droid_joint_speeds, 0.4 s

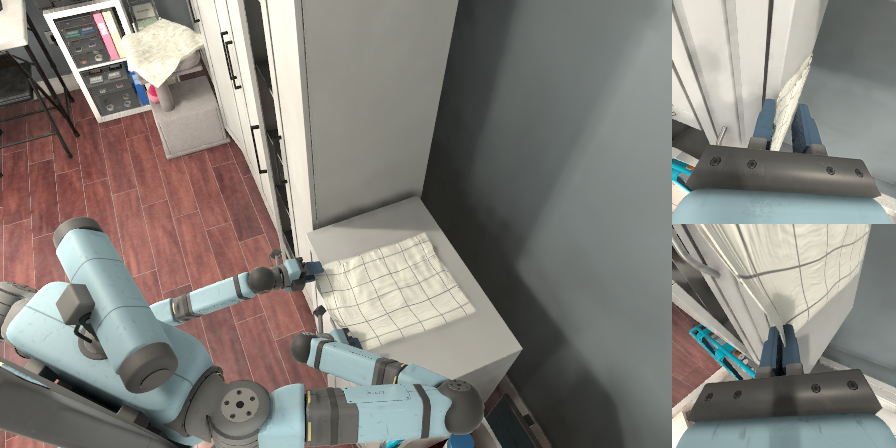R joints 79 63 -121 140 16 -103 42, 395 -378 895, 56 -54 -63, 45 -44 78, 3. L joints 25 -3 -52 93 0 -40 108, 572 -183 894, 68 -66 -31, 22 -22 95, 24. Torso joints 289. Camera -128 -565 2162, 55 25 -79, 40 -92 -1

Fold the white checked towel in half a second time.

[0.00, 0.00, 0.00, 0.00, 0.00, 0.00, 0.00, 1.00, 0.02, 0.01, 0.01, -0.02, 0.05, 0.00, 0.00, 0.82, 0.000]
